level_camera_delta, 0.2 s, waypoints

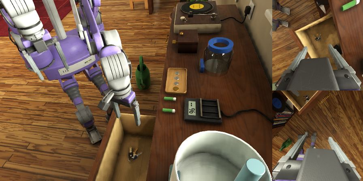R -338 376 526, 0 100 0, -83 0 -55, 80. L -97 553 429, 0 100 -1, 87 -1 -50, 75. Camera 1314, -8 69 72, 99 12 0

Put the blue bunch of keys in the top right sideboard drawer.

done
